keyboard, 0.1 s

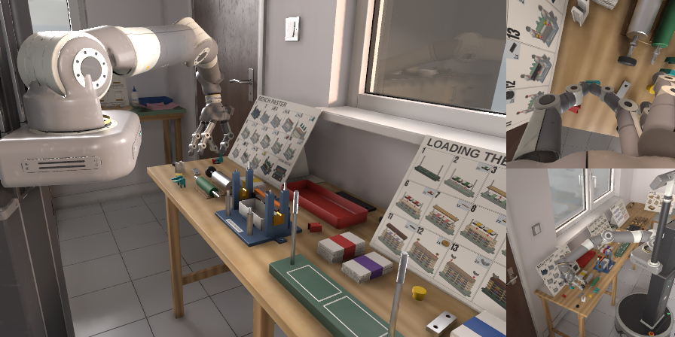R -123 378 1341, 13 97 -21, -73 -4 -68, 0, tips 0 -14 175, 30 110 168, 0 7 177, -30 110 167. Base. Camera 463, 0 32 95, 100 -2 0

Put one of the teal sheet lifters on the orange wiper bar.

> r1 e4 index 0 -1 1 ring 0 -2 2
